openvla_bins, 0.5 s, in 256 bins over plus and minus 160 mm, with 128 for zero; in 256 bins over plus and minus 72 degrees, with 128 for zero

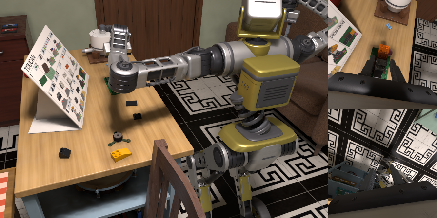R 551 -350 1361, -2 82 57, 85 32 -42, 42. L -218 -216 1286, -23 36 90, 93 -20 32, 42. Base. Camera 1509, 2 -82 -57

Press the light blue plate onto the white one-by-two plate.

128 128 128 128 128 128 97 102 90 190 128 142 138 118 128 128 128
